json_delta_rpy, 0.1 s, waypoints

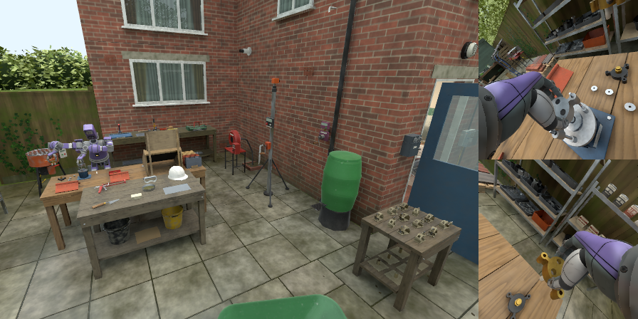R 489 -439 1037, 2 -5 -100, 33 -94 6, 42, tips 15 17 125, 24 76 126, 6 72 126, -10 43 56. L 511 -142 955, 6 -3 -100, -82 57 -7, 42, tips 15 -17 124, 26 -75 125, 6 -73 125, -10 -43 56. Base. Camera 4045 544 2097, -85 40 -34, 42 91 1

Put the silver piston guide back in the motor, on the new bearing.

{"right": {"position": {"x": -0.2, "y": 0.7, "z": 2.1}, "rotation": {"roll": 0.1, "pitch": 0.0, "yaw": -0.6}, "grip": 0.28, "thumb": {"thumb_x": 0.8, "thumb_y": 23.1, "thumb_z": -5.1}, "index": {"index_x": -1.3, "index_y": -11.5, "index_z": -2.0}, "middle": {"middle_x": 0.0, "middle_y": -11.6, "middle_z": -4.0}, "ring": {"ring_x": 0.0, "ring_y": 0.0, "ring_z": -0.1}}, "left": {"position": {"x": -0.4, "y": 0.7, "z": -25.1}, "rotation": {"roll": -0.6, "pitch": 0.0, "yaw": 0.2}, "grip": 0.29, "thumb": {"thumb_x": 2.1, "thumb_y": -23.5, "thumb_z": -5.0}, "index": {"index_x": -2.8, "index_y": 11.4, "index_z": -2.1}, "middle": {"middle_x": -0.7, "middle_y": 11.4, "middle_z": -2.7}, "ring": {"ring_x": 0.0, "ring_y": 0.9, "ring_z": 0.4}}, "base": {"forward": 0.3, "left": -0.4, "turn_left": 0.0}}
